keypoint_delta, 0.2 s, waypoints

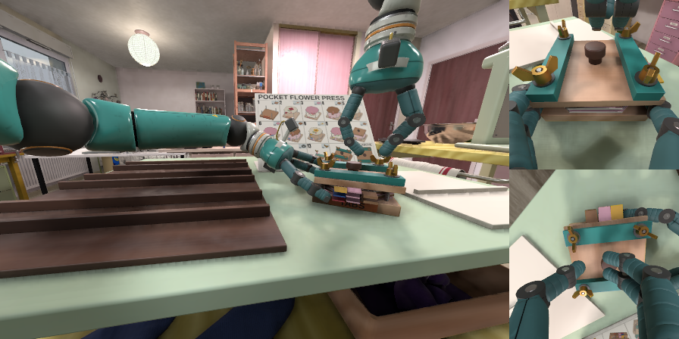R 198 27 288, 0 100 0, -87 0 49, 20, tips 0 -19 145, 12 18 146, -12 18 147. L 145 102 332, 82 43 -39, -46 6 -89, 117, tips 0 68 146, 12 -66 146, -12 -65 148. Base. Camera 926, 0 23 97, 100 0 0

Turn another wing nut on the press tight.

R493499515510500520490500484t500499500i500500500m500500500 L500503500507502515493501489t500468503i500513503m500535503 B500500500
